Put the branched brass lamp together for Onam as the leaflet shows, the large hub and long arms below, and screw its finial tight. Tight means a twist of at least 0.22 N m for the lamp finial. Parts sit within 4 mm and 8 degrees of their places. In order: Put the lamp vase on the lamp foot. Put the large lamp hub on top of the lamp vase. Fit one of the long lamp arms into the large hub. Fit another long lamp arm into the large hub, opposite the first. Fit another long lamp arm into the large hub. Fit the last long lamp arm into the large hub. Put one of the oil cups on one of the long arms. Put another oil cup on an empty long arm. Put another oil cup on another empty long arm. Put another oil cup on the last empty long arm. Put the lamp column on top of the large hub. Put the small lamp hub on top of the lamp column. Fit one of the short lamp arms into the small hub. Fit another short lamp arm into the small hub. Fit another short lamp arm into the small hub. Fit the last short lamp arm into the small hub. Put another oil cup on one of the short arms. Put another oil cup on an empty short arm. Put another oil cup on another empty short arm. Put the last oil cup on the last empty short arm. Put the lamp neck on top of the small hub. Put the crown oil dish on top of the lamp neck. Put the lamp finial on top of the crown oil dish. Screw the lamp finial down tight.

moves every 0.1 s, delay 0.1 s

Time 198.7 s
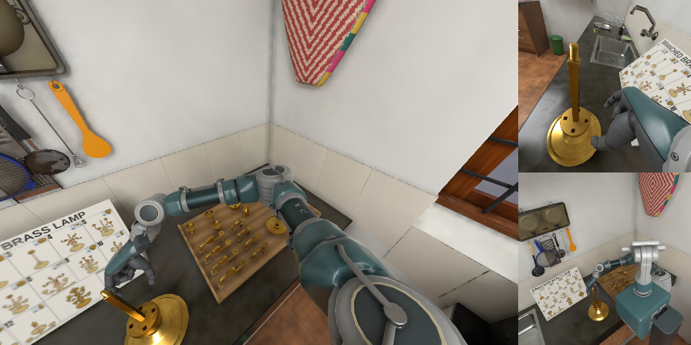C538 R417629296513593466407500464039t515509625i515583625m506543574r490540566l478539560e511578336 E460538

R533478543509532502500t500510500i500488500
R537499551510535501500t500509500i500495500
R537515551510536499500t500508500i500495500
R534526549510536497500t501505499i501492499r500500499l501500499
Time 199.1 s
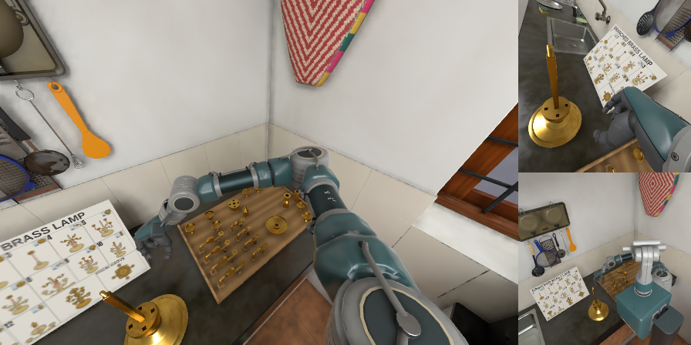C538 R431624317496598478401500515020t515522625i515571625m506543574r490540566l478539560e537566340 E460538

R532530548510535496500t501500500i500498500r500501500l501500500
R530532545509533495500t500503499i500497499
R528533542508531495500t499501500i499502500e512511496
R524533535507526495500t500501500
